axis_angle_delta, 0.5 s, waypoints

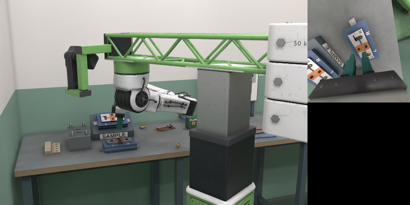R 664 -212 941, 18 -2 -98, -68 72 -14, 21. Base. Camera -636 894 1455, 67 -71 -22, -73 -69 -1

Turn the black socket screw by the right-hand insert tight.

position: -2.4 0.1 5.6; rotation: -0.28 -0.65 0.71 29.3; gripper: 8.1
